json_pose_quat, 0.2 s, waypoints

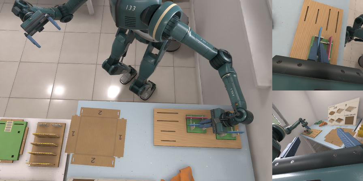R 456 -144 1114, 7 99 -7, 98 -8 -17, 110. L 257 630 876, 38 -47 -79, -78 -63 0, 6. Base. Camera 650 540 1874, -30 -25 -92, -65 76 0
{"right": {"position": [0.456, -0.144, 1.114], "rotation": [0.505, -0.576, -0.451, -0.459], "gripper": 0.110}, "left": {"position": [0.257, 0.630, 0.876], "rotation": [0.138, 0.854, -0.410, 0.289], "gripper": 0.006}, "base": [0.000, 0.000, 0.000]}

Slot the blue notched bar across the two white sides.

{"left": {"position": [0.257, 0.630, 0.875], "rotation": [0.139, 0.854, -0.409, 0.289], "gripper": 0.036}}
